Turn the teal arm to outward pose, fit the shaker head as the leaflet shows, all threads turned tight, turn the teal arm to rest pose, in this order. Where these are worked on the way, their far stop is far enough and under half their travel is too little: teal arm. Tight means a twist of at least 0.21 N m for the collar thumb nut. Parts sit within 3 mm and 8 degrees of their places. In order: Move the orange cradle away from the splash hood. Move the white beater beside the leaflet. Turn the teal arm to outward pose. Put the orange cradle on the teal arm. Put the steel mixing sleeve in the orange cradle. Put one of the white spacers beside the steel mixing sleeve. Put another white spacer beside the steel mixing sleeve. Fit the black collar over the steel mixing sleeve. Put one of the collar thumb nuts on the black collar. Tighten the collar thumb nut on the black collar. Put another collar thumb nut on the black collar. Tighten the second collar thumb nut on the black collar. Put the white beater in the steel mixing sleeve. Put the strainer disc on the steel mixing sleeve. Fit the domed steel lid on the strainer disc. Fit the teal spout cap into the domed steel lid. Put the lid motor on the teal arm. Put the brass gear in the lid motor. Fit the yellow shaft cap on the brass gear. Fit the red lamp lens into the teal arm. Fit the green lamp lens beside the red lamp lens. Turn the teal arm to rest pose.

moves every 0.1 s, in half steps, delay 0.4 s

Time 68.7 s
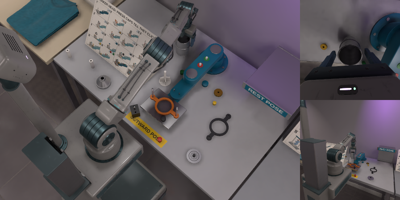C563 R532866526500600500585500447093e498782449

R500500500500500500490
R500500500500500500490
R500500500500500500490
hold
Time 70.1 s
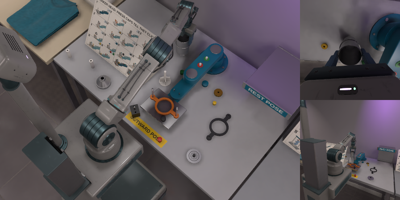C563 R532864526500600500585500447070e498781448

R480430425500504500500
R473452409500504500500
R469468401499506502500e487416418
R469484397499506502500
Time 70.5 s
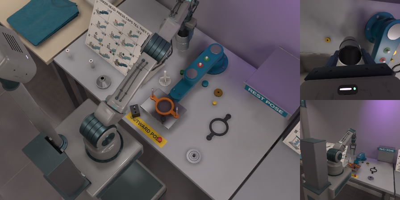C563 R530846520500600500584500445070e497769443

R471492398499506502500
R469494397499506502500
R467492396500506500500
R469494397500506500500
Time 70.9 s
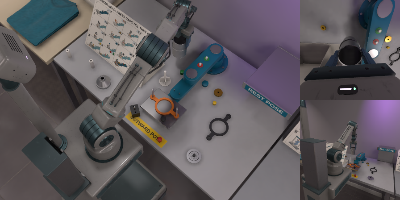C563 R525837501500600500582500442070e494748427

R469494397499506502500
R469494397499506502500
R469494397500506500500
R468494398500506500500
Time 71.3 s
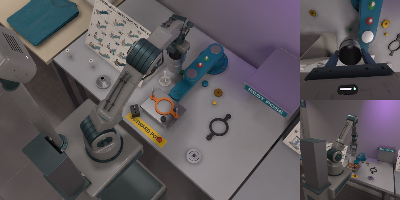C563 R518837478500600501579500439070e487735411

R470498402497506501500
R474510414497504501500
R479526429500504500500
R485538452
